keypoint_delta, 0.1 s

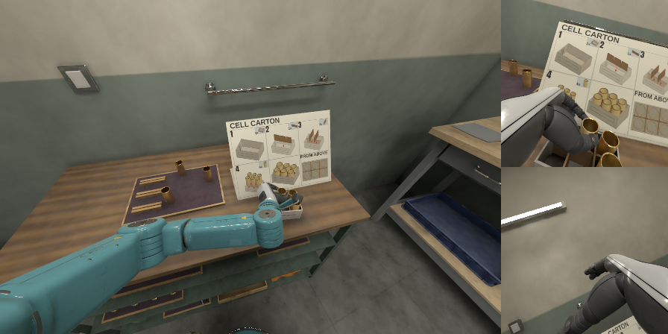R 47 -47 269, -84 26 47, 37 -34 86, 96, tips 15 -12 123, 21 106 124, 4 106 125. L 107 464 379, 63 59 50, 62 0 -78, 15, tips 15 -26 124, 16 -68 125, 6 -44 63. Base. Camera 545, 0 67 74, 100 0 0

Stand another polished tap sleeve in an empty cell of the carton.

R500500500 L500512500491500512509500488t501487497i501512497m500500500 B500500500
